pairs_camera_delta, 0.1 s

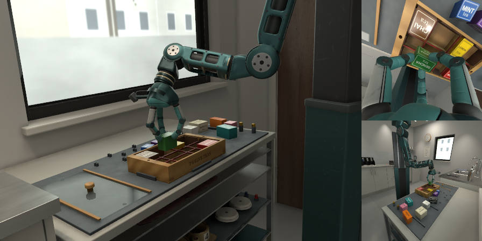R -47 44 973, 7 97 23, 66 -22 72, 36, tips 0 -27 151, 23 13 151, -23 13 151. Base. Camera 381, -6 -97 -22

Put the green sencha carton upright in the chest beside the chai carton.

position x=-22 y=+11 z=-16 rotation rx=-0.3 ry=-2.0 rz=+0.2 grip=-15 thumb thumb_x=+0 thumb_y=+8 thumb_z=-3 index index_x=-12 index_y=-7 index_z=-5 middle middle_x=+11 middle_y=-7 middle_z=-5 | base forward=+0 left=+0 turn_left=+0.0
